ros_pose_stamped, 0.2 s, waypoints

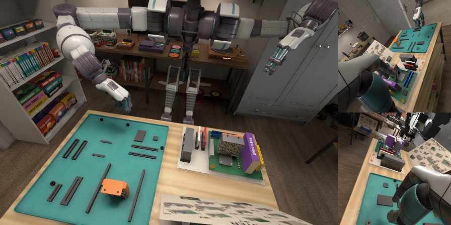R 548 -266 161, -6 4 -100, 34 94 2, 11, tips 21 36 153, 23 80 155, 9 54 93. L 330 429 385, 0 0 -100, -77 64 -1, 119, tips 21 12 152, 34 -127 155, 9 -129 155. Base. Camera 1107 16 694, -74 -7 -67, -15 99 7
right_pose: {position: {x: 0.5483, y: -0.2657, z: 0.1611}, orientation: {x: -0.174, y: -0.984, z: -0.015, w: 0.035}}
right_gripper: {position: 0.0109}
right_thumb: {thumb_x: 0.0215, thumb_y: 0.0360, thumb_z: 0.1532}
right_index: {index_x: 0.0231, index_y: 0.0802, index_z: 0.1550}
right_middle: {middle_x: 0.0085, middle_y: 0.0543, middle_z: 0.0929}
left_pose: {position: {x: 0.3301, y: 0.4288, z: 0.3852}, orientation: {x: -0.423, y: 0.906, z: -0.003, w: 0.001}}
left_gripper: {position: 0.1190}
left_thumb: {thumb_x: 0.0210, thumb_y: 0.0121, thumb_z: 0.1524}
left_index: {index_x: 0.0338, index_y: -0.1267, index_z: 0.1547}
left_middle: {middle_x: 0.0086, middle_y: -0.1285, middle_z: 0.1546}
base: {forward: 0.0000, left: 0.0000, turn_left: 0.000}

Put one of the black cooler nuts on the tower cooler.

right_pose: {position: {x: 0.5473, y: -0.2842, z: 0.1121}, orientation: {x: -0.153, y: -0.987, z: -0.012, w: 0.041}}
right_gripper: {position: 0.0110}
right_thumb: {thumb_x: 0.0217, thumb_y: 0.0358, thumb_z: 0.1533}
right_index: {index_x: 0.0236, index_y: 0.0808, index_z: 0.1551}
right_middle: {middle_x: 0.0085, middle_y: 0.0543, middle_z: 0.0931}
left_pose: {position: {x: 0.3307, y: 0.4290, z: 0.3850}, orientation: {x: -0.422, y: 0.906, z: -0.003, w: 0.000}}
left_thumb: {thumb_x: 0.0220, thumb_y: 0.0125, thumb_z: 0.1528}
left_index: {index_x: 0.0339, index_y: -0.1283, index_z: 0.1548}
left_middle: {middle_x: 0.0086, middle_y: -0.1291, middle_z: 0.1546}
base: {forward: 0.0001, left: 0.0000, turn_left: 0.000}
